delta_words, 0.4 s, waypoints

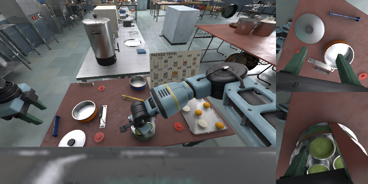R 8 544 185, 0 100 0, -67 0 74, 58. L -400 342 180, 0 100 1, -38 -1 92, 60. Base. Head 0 49. Camera 589, 0 75 66, 100 0 0

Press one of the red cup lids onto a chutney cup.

R up 19 tipaway 0 L right 0 E500500
